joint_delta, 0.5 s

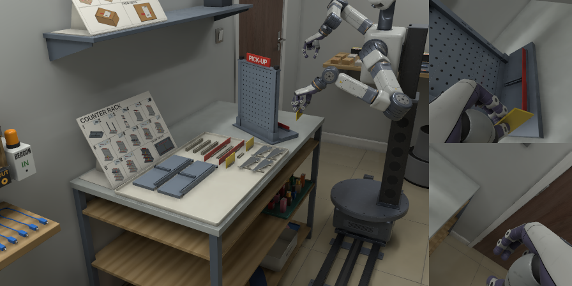R joints 122 14 -94 119 84 -90 108, 417 33 296, 0 0 -100, 100 -7 0, 32, tips 15 23 124, 23 71 125, 6 70 125, -10 40 66, -21 39 60. L joints -45 45 63 127 68 -70 -10, 333 527 140, 12 14 -98, -99 5 -11, 0, tips 14 -40 124, 23 -52 126, 6 -53 125, -10 -43 56, -21 -40 52. Torso joints 666. Base. Camera -138 2373 791, 41 -82 -40, -90 -44 -2

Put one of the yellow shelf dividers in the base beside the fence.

R500501500501500500500501t500500500i500500500m500500500l500500500 L596676295353558627387500t502482492i498510496m499508496r500500499l501500500 B500500500
